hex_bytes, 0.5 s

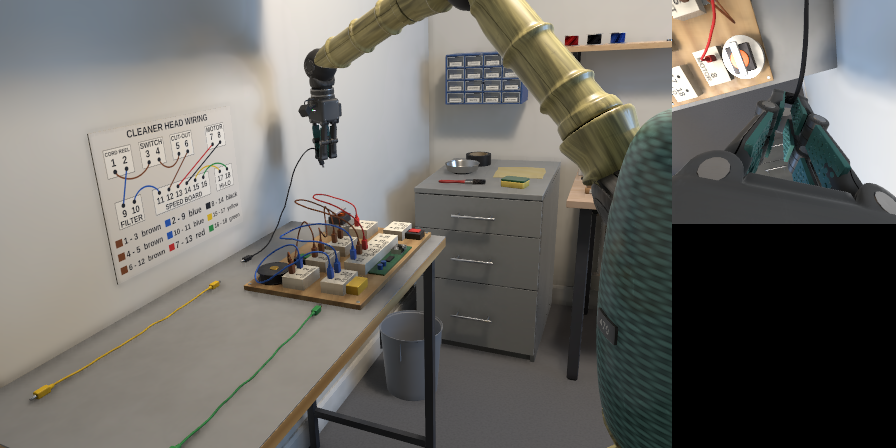R -45 283 1511, -1 100 4, -53 -4 85, 11. Camera 499, -2 31 95, 100 6 0

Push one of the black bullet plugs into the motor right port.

6B549F8EA726B59D48FFF
